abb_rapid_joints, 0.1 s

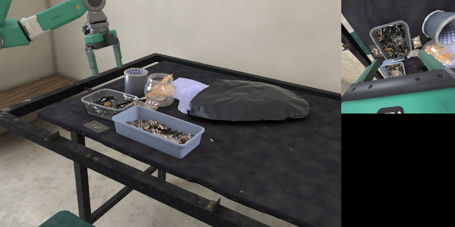R joints 42 -35 -15 146 -20 -105 53, 161 -104 160, 0 -22 -98, 100 0 0, 109. Torso joints 272. Base. Camera -654 -861 528, 77 47 -44, 54 -84 4
MoveAbsJ [41.9,-34.7,-14.7,146.2,-19.9,-104.7,53.5], vmax, fine, tool0;
g_MoveTo 108.9;
Set_torso [272.1];
Set_base [0.0,0.0,0.0];

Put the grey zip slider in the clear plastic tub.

MoveAbsJ [41.9,-34.0,-15.0,146.6,-20.1,-106.0,53.3], vmax, fine, tool0;
g_MoveTo 110.0;
Set_base [-0.2,0.0,0.0];
